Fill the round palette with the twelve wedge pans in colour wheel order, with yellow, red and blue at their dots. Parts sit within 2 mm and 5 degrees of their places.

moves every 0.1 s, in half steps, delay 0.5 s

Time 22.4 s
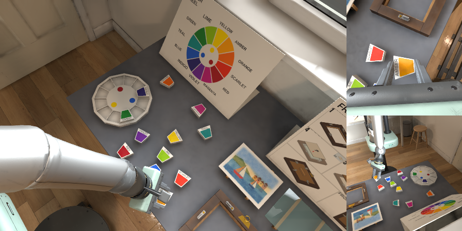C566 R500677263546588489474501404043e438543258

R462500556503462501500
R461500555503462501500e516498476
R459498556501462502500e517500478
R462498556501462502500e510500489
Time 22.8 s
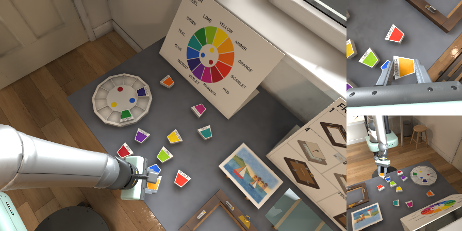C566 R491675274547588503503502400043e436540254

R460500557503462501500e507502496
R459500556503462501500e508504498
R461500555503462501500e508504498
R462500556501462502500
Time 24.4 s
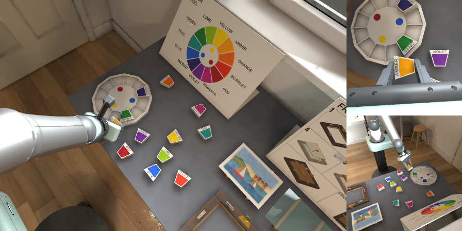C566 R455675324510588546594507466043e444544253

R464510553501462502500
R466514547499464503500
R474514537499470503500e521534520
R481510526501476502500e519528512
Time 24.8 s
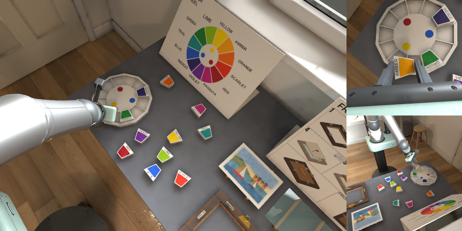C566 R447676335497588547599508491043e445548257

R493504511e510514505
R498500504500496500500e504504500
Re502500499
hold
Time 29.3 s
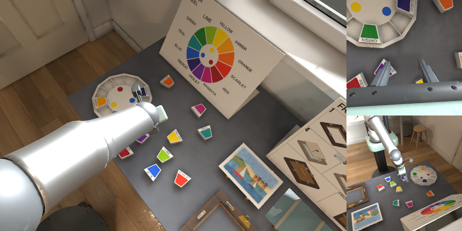C566 R493677322498594534589487543059e464559246

hold
hold
R498512501
R497524499
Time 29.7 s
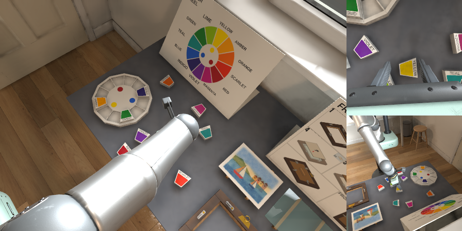C566 R507681315485594530588499548059e473570241

R498524501
R498518501
R498512501
R500506500
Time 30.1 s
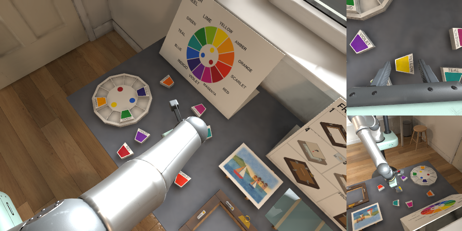C566 R509682314484594530588500548059e474571241

hold
hold
R500500500500498500460
R500500500500498500460
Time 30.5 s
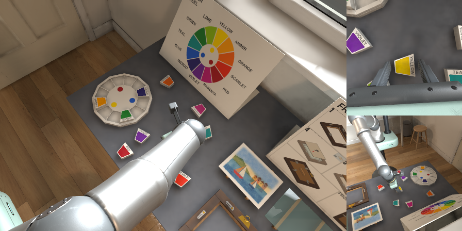C566 R508687314484594530588500548059e475574242

R500500500500500500460
R500500500500500500490
R500490500500498500490
R500472500500494500490
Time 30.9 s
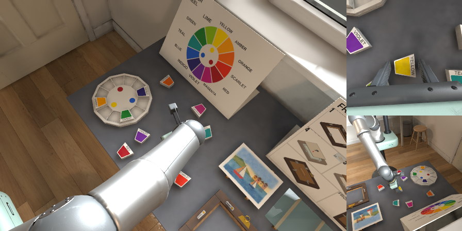C566 R508687314484594530588500548054e475574242

R498460501500484500500e497486488
R494460501500476500500
R490466504502470499500
R484474508502464499500
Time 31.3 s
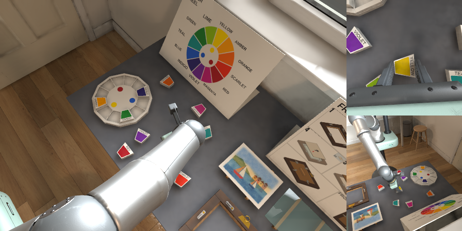C566 R508687314484594530587500549043e475574242

R479484508500462500500
R477492509500464500500
R475496509502464499500
R473500510502462499500
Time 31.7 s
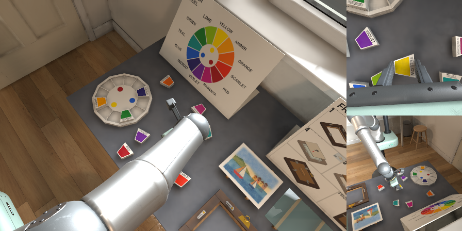C566 R507678314479594527578499563043e474571240

R474500511500462500500
R474500511500462500500e503516512
R475500509500464500500
R475500509500464500500
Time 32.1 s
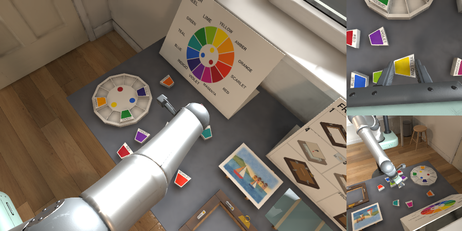C566 R502676316473594521557498582043e474572242

R476500510502462499500
R476500510503462501500
R473498510501464502500
R473500510500464500500
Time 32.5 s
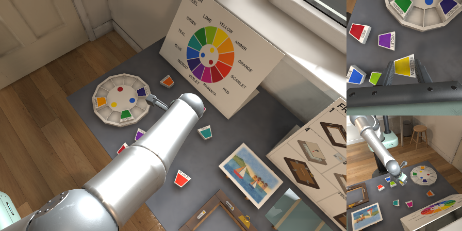C566 R496676318468594512530498595043e474575244

R476500510500464500500
R476500510500462500500
R473500510502462499500e498508515
R473500510503464501500
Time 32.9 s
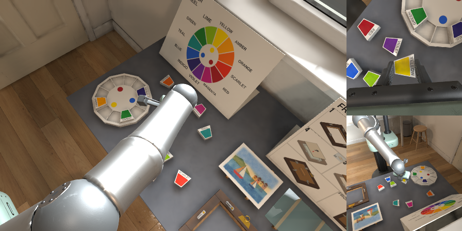C566 R490676321466594504502496600043e474577248

R476500507501464502500
R476498510500462500500
R473498510500462500500
R475500509501464502500
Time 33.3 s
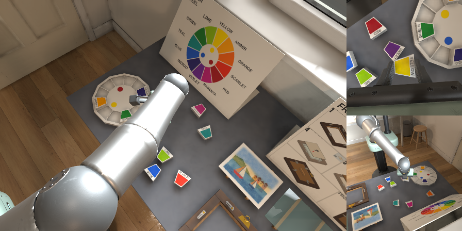C566 R484676323466594494473496596043e473578253

R476500510501464502500
R474500511500464500500
R473500510500462500500
R475500509501462502500e493506516
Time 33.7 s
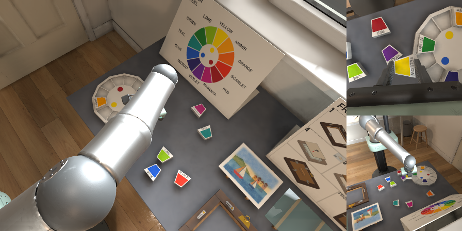C566 R479676325469594486446495584043e471579257

R475500509501464502500e494506513
R476500510500464500500
R476498510500462500500
R473498510501462502500
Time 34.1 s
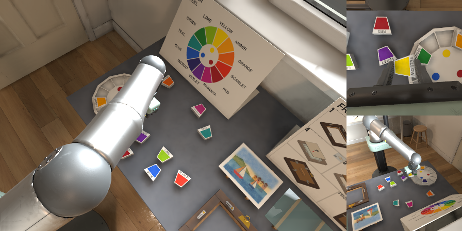C566 R473676327473594478425494566043e468580262

R475500509501464502500
R476500510500464500500
R476498510500464500500
R473498510501464502500
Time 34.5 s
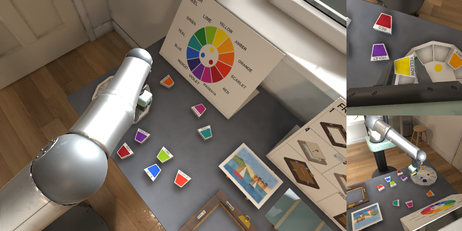C566 R467676329480594471409493541043e466581266

R473500510501462502500e491502512
R476500510500462500500
R476500510498464501500
R474498511498464501500
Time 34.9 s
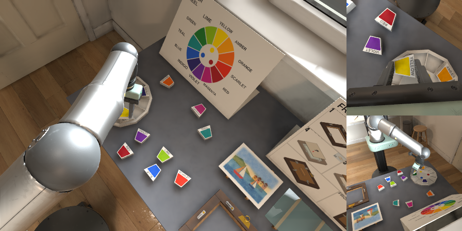C566 R463676331487594467402493517043e464580269

R475500509501462502500
R475502509501462502500
R475504509500464500500
R474508511500464500500e490504513
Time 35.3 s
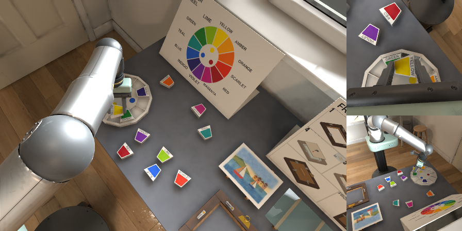C566 R456675333497594465402491485043e460580273

R476510510498464501500e493508511
R477514509498464501500
R481514507500466500500
R486512504500472500500
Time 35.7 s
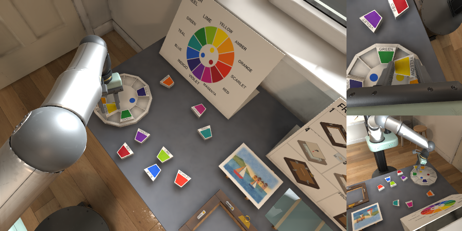C566 R450676335507594465410491457043e457579276

R492508502500482500500
hold
hold
hold
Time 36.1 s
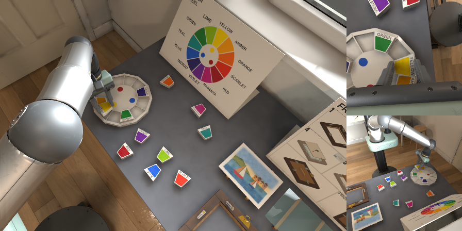C566 R445679337515593468425490434043e455580279

R502508499499498503500
R502516499
R502518499
R500514500
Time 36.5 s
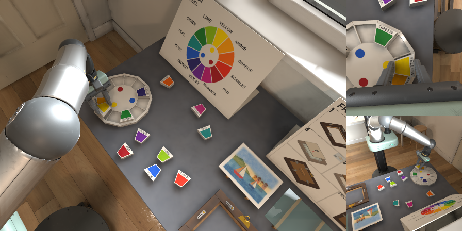C566 R444680338518593469431490429043e454580280

R503508501
R504504502
R501504502505500497500
R498506501509500492500
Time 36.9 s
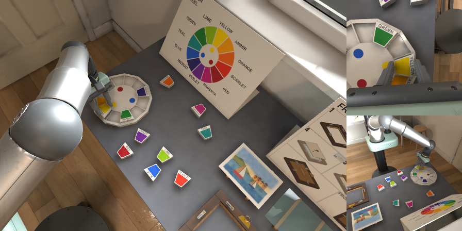C566 R445683338517594469432489428043e454582280

R499506498511500491500
R499506498509500492500
hold
hold
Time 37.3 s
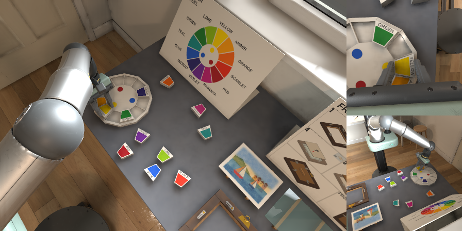C566 R445684338518594470431490428043e454583280

hold
R500500500500500500515
hold
hold
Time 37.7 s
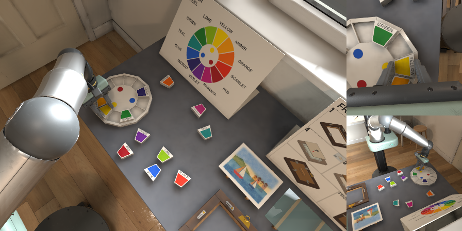C566 R445685338523594476431499427043e454580280

hold
R500498500
R500488500503498498500e503494493
R502474499506498499500
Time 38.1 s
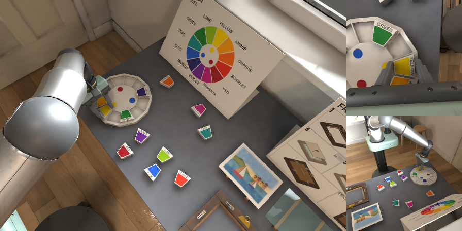C566 R445685338523594476431499428058e454580280

R512468488512498500500
R524470478516496499500
R542476462518496498500
R558482450520494497500e530452423
R568488439520494495500e529454414
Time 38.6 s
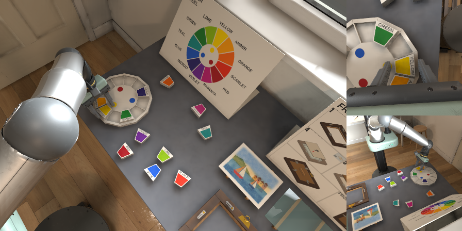C566 R445683338524594478432501427058e454579279

R572490434520494495500e524458413
R575492435517492494500
R577494434515492493500
R574498433504492491500
